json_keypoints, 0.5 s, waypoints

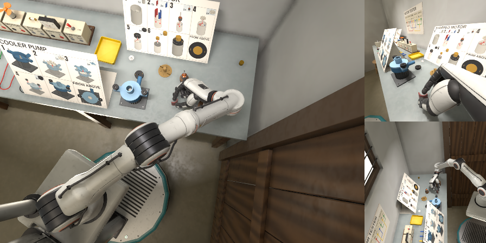R 615 -68 55, -48 38 -79, 57 82 5, 3, tips 22 49 176, 22 84 178, 9 62 105, -14 57 94, -30 55 84. Camera 349 -258 1114, 18 11 -98, 53 -85 1
{"arm": {"points": [672.8, -113.8, 150.4, 608.8, -77.7, 54.9, 621.8, -59.1, 55.9], "thumb": [21.7, 48.9, 176.2], "index": [22.2, 84.2, 178.2], "middle": [9.3, 61.6, 105.2], "ring": [-13.9, 57.2, 93.6], "little": [-30.2, 55.4, 84.3]}}

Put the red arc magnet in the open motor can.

{"arm": {"points": [672.5, -114.1, 149.7, 609.4, -77.1, 54.0, 620.9, -60.7, 54.9], "thumb": [21.7, 52.9, 176.2], "index": [23.2, 79.1, 178.2], "middle": [9.2, 61.6, 104.7], "ring": [-14.0, 57.3, 92.9], "little": [-29.9, 55.4, 84.4]}}
